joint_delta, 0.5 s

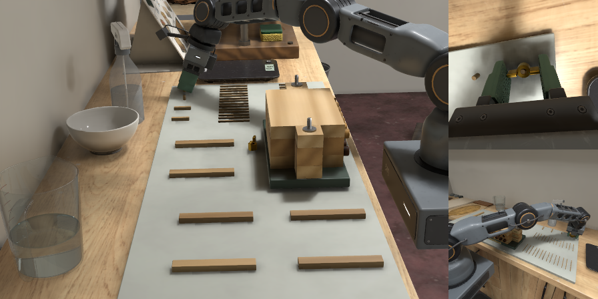R joints 42 70 32 17 62 -48, 607 -433 35, 39 0 -92, 0 -100 0, 41. Torso joints 512. Base. Camera 480 1206 557, 2 -92 -40, -100 -1 -3

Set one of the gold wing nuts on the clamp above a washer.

R498408625508477459492 B500500500
